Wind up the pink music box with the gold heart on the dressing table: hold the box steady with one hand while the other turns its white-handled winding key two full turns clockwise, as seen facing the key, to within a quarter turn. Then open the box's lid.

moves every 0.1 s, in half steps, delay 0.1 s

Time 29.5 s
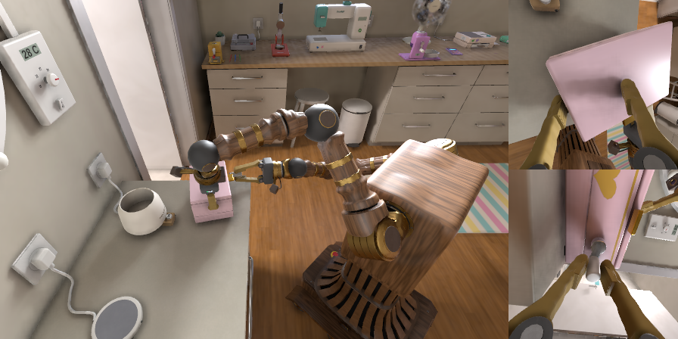C541 R481650418401500488499401511016e598681454 L466641387492593536483463591077e544584389

R502506496502500498512
hold
hold
hold
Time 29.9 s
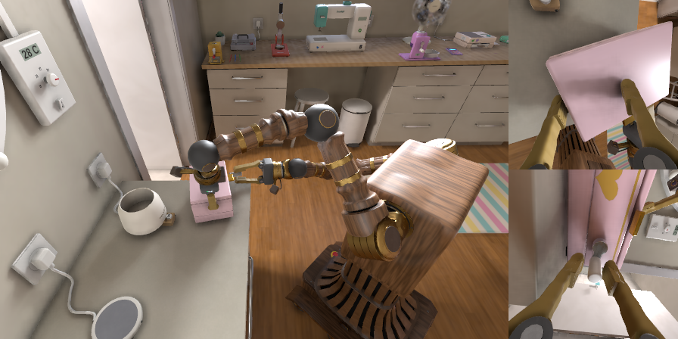C541 R482651417401501489498401510028e598681454 L466641387492593536483463591077e544584389

R500500498504498502500
R500496498525498505500
R500494500551498509500
R500494498586496515500
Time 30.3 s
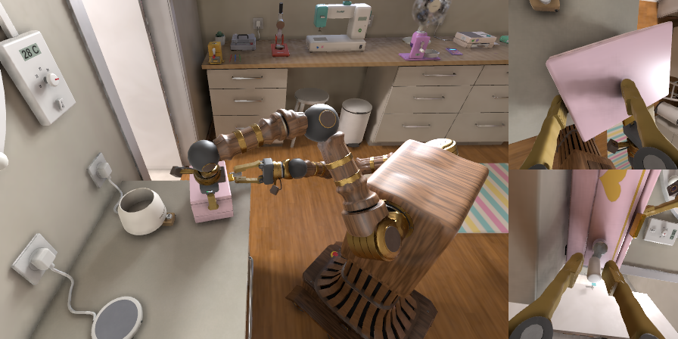C541 R482650417401500488501400496028e598679457 L466641387492593536483463591077e544584389

R500496498613494520500
R500500500631494522500
R500500500635494522500
R500500500637496521500
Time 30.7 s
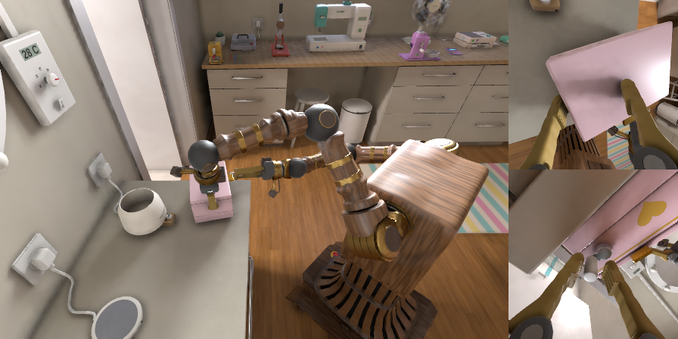C541 R482649417401497483514431429028e597664468 L466641387492593536483463591077e544584389

R500500498637498519500
R500502498637498519500
R500502500635500522500e494384499
R498500500635500524500
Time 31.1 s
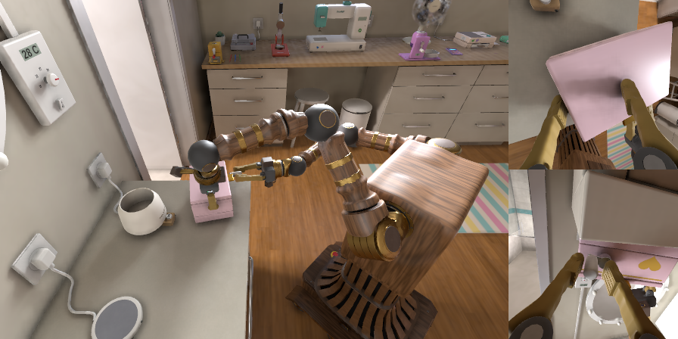C541 R482650417402499481519512403028e596642472 L466641387492593536483463591077e544584389

R500500500635500524500
R500498498635500524500
R500498498635500524500
R500498498634500526500
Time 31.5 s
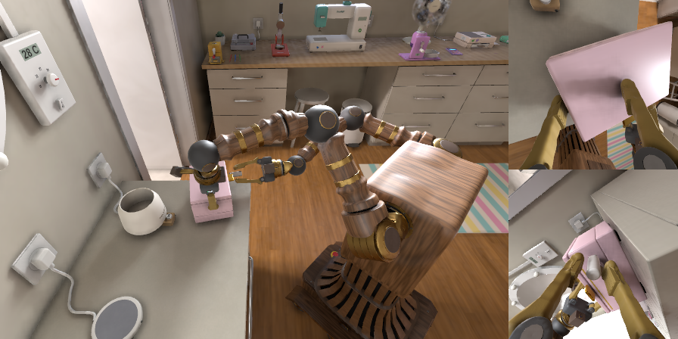C541 R482650417402500481510584447028e596622465 L466641387492593536483463591077e544585388

R500498498634500526500
R500500498634502526500e491466459
R500500498636502526500e492496485
R500500500636502526500e493518507
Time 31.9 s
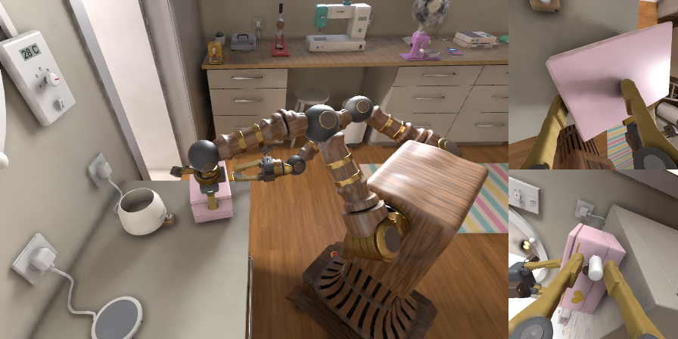C541 R482649417402499481494596529028e595611456 L466641387492593536483463591077e544584389

R500502498636500526500e494518505
R500500498636500526500e494518505
R500500498636500526500e495520507
R500500498636500526500e495520509
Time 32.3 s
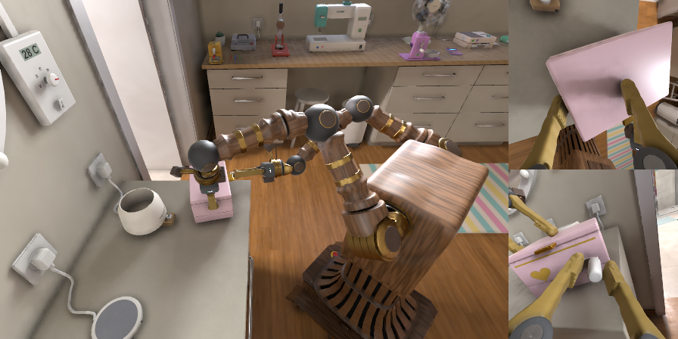C541 R482650417402500481482539590028e595611456 L466641387492593536483463591077e544584389

R500500498636500526500e495518507
R500500498638502525500e494516505
R502500498638502525500e495518507
R502500498637502523500e495518507
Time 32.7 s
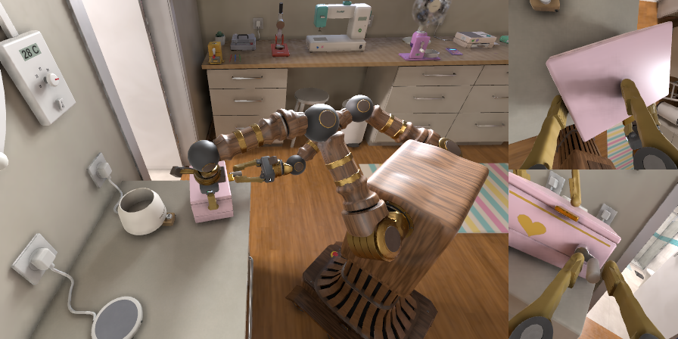C541 R482650417402501482484445582028e595610455 L466641387492593536483463591077e544584389

R500500498637504523500e494518505
R500500500615504520500e492518503
R500500498570502513500
hold
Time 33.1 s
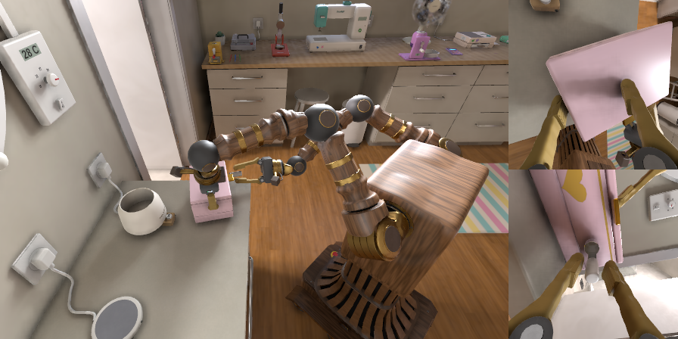C541 R482650417401501484493407536028e595610454 L466641387492593536483463591077e544584389

hold
hold
Re496526515
Re495544533
